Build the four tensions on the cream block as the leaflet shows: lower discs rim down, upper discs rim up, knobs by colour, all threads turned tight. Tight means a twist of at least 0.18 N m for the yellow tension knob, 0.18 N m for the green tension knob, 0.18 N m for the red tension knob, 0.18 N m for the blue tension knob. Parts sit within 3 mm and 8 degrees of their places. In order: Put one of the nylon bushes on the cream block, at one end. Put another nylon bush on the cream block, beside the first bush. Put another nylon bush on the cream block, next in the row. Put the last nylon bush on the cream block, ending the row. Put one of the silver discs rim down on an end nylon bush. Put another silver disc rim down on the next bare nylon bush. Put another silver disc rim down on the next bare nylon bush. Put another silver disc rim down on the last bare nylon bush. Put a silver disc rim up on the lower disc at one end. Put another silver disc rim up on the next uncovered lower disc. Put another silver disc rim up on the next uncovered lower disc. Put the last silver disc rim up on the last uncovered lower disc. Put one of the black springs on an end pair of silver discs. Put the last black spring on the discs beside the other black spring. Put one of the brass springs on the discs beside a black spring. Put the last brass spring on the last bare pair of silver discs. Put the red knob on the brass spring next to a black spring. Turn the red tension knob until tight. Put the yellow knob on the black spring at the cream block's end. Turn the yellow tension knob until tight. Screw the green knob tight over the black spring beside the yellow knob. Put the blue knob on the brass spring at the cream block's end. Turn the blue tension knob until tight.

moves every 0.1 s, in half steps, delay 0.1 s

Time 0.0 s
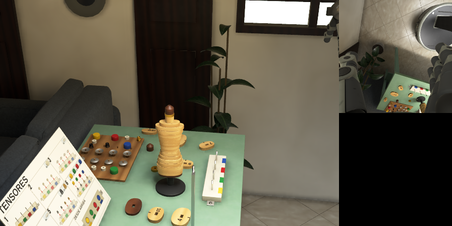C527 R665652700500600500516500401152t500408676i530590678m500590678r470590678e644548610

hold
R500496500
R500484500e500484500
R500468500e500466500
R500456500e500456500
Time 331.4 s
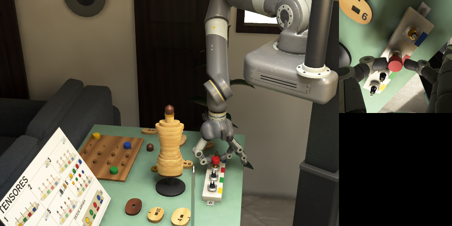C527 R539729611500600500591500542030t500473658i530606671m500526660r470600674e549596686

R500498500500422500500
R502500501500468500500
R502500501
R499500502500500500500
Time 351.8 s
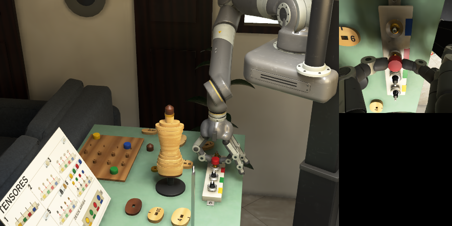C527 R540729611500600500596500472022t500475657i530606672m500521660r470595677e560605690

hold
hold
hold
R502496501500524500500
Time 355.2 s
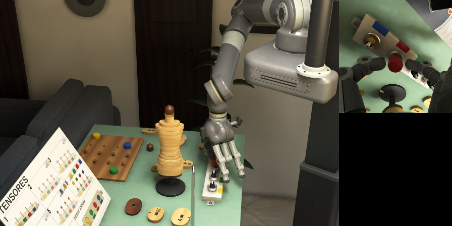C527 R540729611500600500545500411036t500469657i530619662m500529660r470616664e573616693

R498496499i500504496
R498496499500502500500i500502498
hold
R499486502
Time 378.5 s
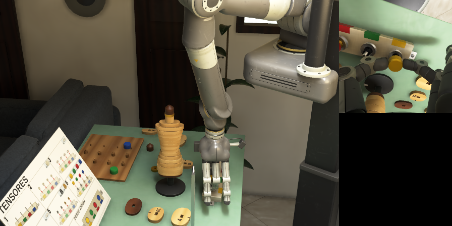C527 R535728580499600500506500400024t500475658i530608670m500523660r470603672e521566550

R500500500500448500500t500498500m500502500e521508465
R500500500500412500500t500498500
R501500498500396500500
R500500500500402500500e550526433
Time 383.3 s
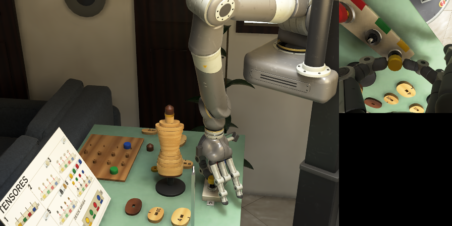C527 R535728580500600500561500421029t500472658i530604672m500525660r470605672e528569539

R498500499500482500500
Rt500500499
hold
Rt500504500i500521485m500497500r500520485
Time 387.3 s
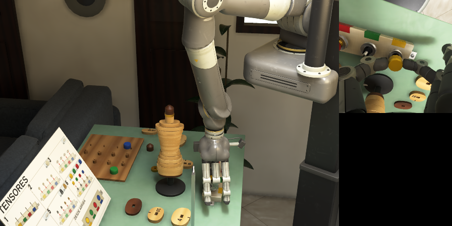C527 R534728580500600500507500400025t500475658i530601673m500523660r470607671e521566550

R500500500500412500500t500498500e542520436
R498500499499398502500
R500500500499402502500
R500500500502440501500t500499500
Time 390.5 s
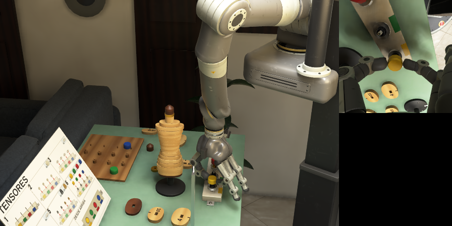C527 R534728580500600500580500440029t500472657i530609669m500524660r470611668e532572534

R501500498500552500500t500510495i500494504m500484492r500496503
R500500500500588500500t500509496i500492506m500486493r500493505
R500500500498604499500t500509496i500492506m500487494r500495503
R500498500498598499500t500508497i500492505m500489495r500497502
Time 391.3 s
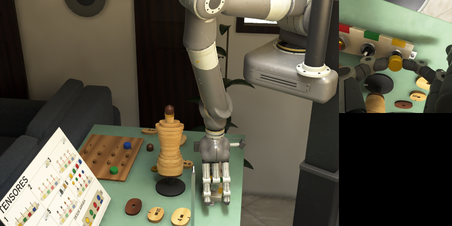C527 R535728580499600500505501400024t500475657i530606670m500522659r470606672e522566549

Rt500503499i500495502m500495498r500501499
R500500500498494499500t500501500i500502499m500498500r500499501
R500500500500482500500t500499500i500506497m500500499e506502489
R500500500500448500500t500498500i500506497m500502500e526510458
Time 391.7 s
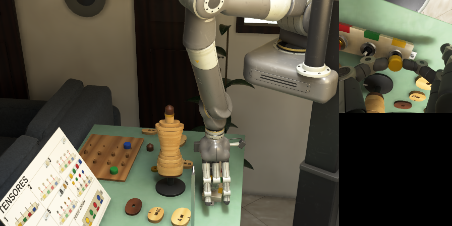C527 R534728580500600500508500400025t500474657i530599674m500522660r470607671e521566549

R502500501500412500500t500498500
R500500500500396500500
R500500500500402500500t500499500
R500500500500440500500
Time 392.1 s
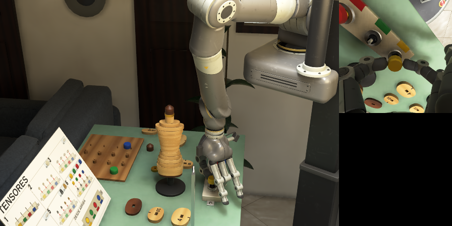C527 R535728580500600500561500421028t500472658i530605671m500524660r470607671e528570539

hold
hold
R498500499501506503500t500501500i500520485r500516487
R499500497501518503500t500504499i500518487m500495498
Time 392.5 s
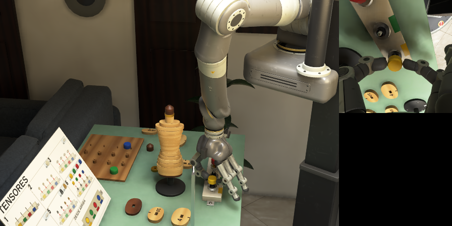C527 R535728580500600500580500440029t500472658i530605671m500524660r470607671e532572534

R500500500500554500500t500508497i500509493m500489495r500510492
R499500502498588499500t500512495i500494504m500483492r500495504
R501500503500604500500i500492506r500492506e457478559
R502498501500598500500t500510496i500492506r500492506
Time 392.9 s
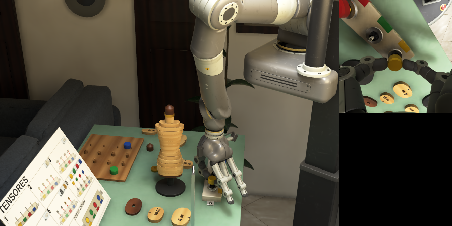C527 R534729580500600500551500414024t500474657i530618663m500522659r470619662e527569541

R502498501500560500500t500509497i500492505m500486494r500492505
Rt500508497i500492505m500487495r500492505
Rt500507497i500492505m500488495r500492505
Rt500506497i500492505m500490496r500492505
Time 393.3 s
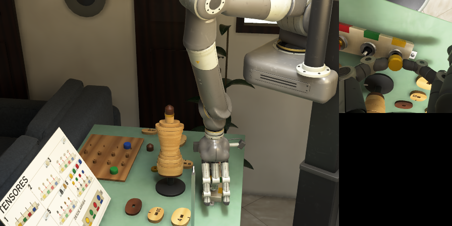C527 R534728580499600500505500400024t500475657i530608669m500522659r470608669e522566548

Rt500504498i500495503m500493497r500495503
R502500501498494499500t500501499i500501499m500497499r500501499
R503500499500482500500t500499500i500505497m500501500r500505497
R502500501500446500500t500498500m500502500
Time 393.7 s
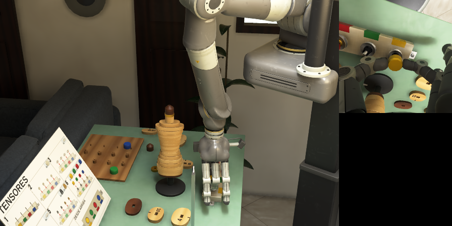C527 R534728580500600500507500400025t500474658i530602673m500523659r470602673e522566549

R502500501500412500500
R498500499500396500500
R498500499500402500500e555530429
R500500500499440502500e539520450
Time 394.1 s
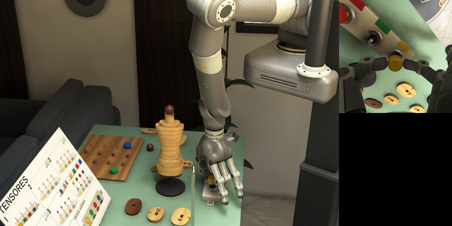C527 R534728580500600500561500421029t500472658i530606670m500524659r470606670e528569539

hold
R500500500
hold
Rt500504500i500518486m500497500r500518486
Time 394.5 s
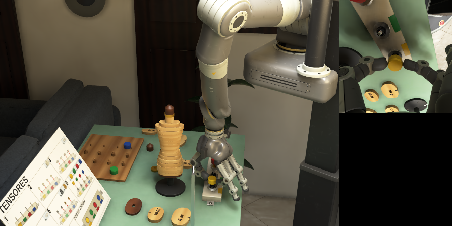C527 R534728580500600500580500440029t500472658i530606670m500525659r470606670e533572533

R500498500502506501500t500505499i500516489m500494498r500516489
R500500500500518500500t500509497i500507495m500488495r500507495
R500500500500552500500t500511495i500493505m500485492r500492506
R500500500500588500500i500492506m500487494r500492506
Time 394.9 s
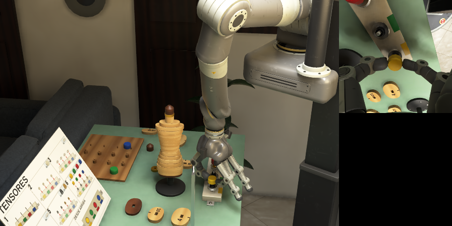C527 R534728580500600500576500435025t500474658i530621660m500522659r470621660e532572534

R502500501500602500500t500510496i500492506r500492506
R502498501498598499500t500509497i500492505m500489496r500492505
R502498501498560499500t500508497i500492505m500490496r500492505
R500498500501518498500t500507497i500492505m500491496r500492505
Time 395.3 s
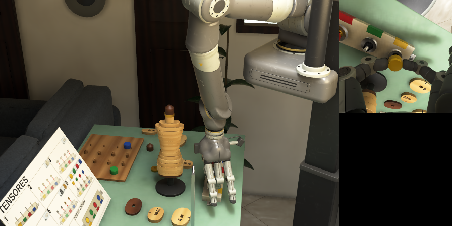C527 R534728580499600500514500401023t500475658i530610668m500522659r470610668e523567547

Rt500505498i500492505m500492497r500492505
Ri500492504m500493497r500492504
Rt500503498i500496502m500495498r500496502
R503500499500494500500t500501499i500502499m500498499r500502499
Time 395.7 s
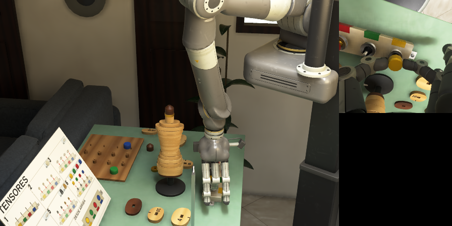C527 R534728580500600500506500400024t500475658i530601674m500522659r470600674e521566549

R503500499500482500500t500499500i500506497m500501500r500506497
R500500500500448500500t500498500m500502500e525512460
R500500500499412502500m500502500
R500500500499396502500
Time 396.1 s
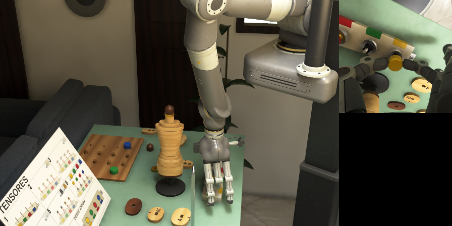C527 R534728580500600500525500403027t500473658i530603672m500524660r470603673e524567545

R500500500500402500500
R498500499500440500500
hold
hold
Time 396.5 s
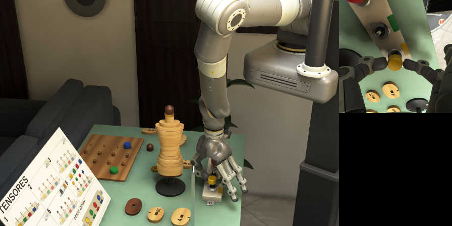C527 R534728580500600500579499439029t500472658i530604672m500525660r470604672e532572534

hold
R502500501500506500500t500504500i500521485m500497501r500521485
R502498501500518500500t500504499i500519486m500496499r500519486
R502498501500552500500t500508497i500510493m500490496r500510493
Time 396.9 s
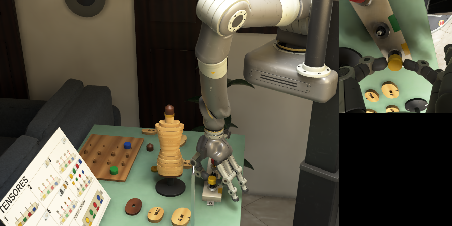C527 R534728580500600500579500438029t500472658i530608670m500525660r470607670e532572534

R502500501502588501500t500508496i500497502m500489494r500495503
R502500501500602500500i500494505m500491495
R502498501500598500500t500508497i500495504m500491496r500492506e459478560
R502498501500560500500i500497502r500492505
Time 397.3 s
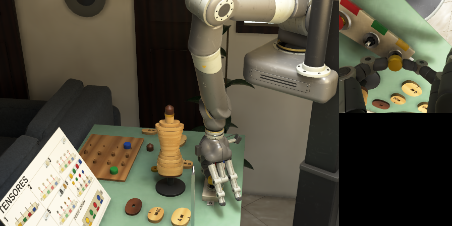C527 R534728580500600500532500405024t500474658i530613667m500522659r470615665e525568544

Rt500507497i500497502r500492505
Rm500492497r500492505
Rt500505497i500497502m500493497r500492505
Rt500504498m500495498r500495503
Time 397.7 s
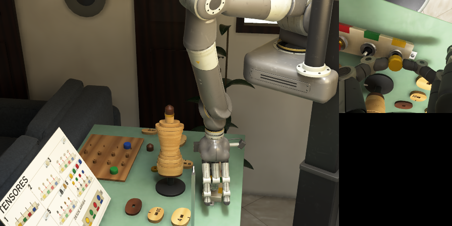C527 R534728580500600500506500400024t500475658i530609669m500522659r470606670e522566548

R503498499500494500500t500501499i500499500m500498499r500501499
R502498501500482500500t500499500i500502499m500501500r500505497
R502498501500446500500t500498500m500502500
R502500501500410500500
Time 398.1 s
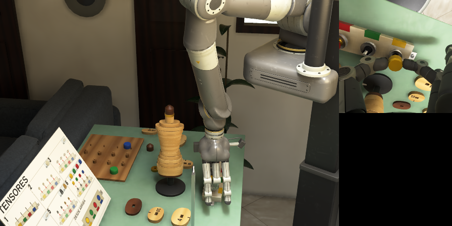C527 R534728580500600500511500401026t500474658i530607670m500523660r470604672e522567548

R501500498500396500500e554526428
R499500497500402500500
R498500499499440502500
R500500500499480502500
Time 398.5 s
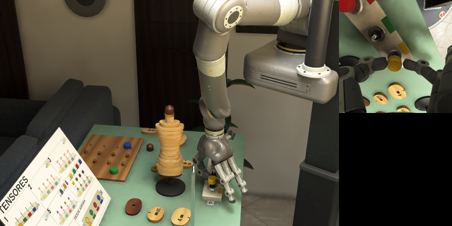C527 R535728580501600500574500433029t500472658i530610669m500525660r470607670e532571535

R500500500
hold
Rt500502500i500515488m500497501r500518487
R500500500500506500500t500504499i500514489m500496499r500517488
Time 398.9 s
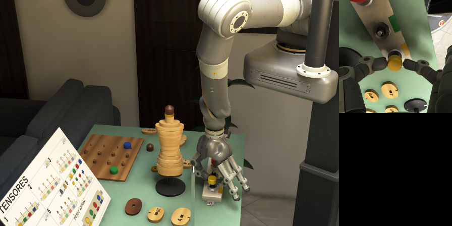C527 R535728580500600500580500440029t500472658i530610669m500525660r470607670e533572533

R500500500500518500500t500508497i500509493m500491496r500508494
R500500500500552500500t500509496i500497502m500489494r500496503
R500500500500588500500i500491507m500490495r500492506
R500498500500604500500t500508497r500492506
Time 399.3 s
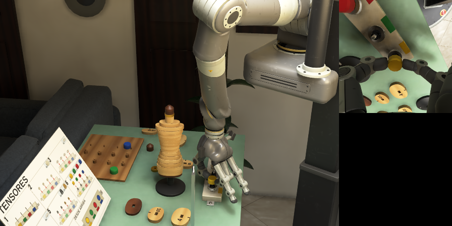C527 R534729580500600500559500420024t500474657i530619662m500522659r470618663e530571536

R500498500500598500500i500492506m500491496r500492506
R500498500500560500500i500492505r500492505
Rt500506498i500492505m500492497r500492505
Rt500505498i500493504m500493497r500493504
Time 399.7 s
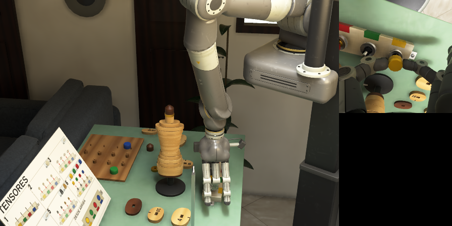C527 R534728580499600500506500400024t500475658i530609669m500522659r470608670e522567548

Ri500493504m500494498r500492504
Rt500503498i500495503m500496498r500496502
R500498500500494500500t500501499i500501500m500498499r500501499
R500500500500482500500t500499500i500504497m500501500r500505497e507502486
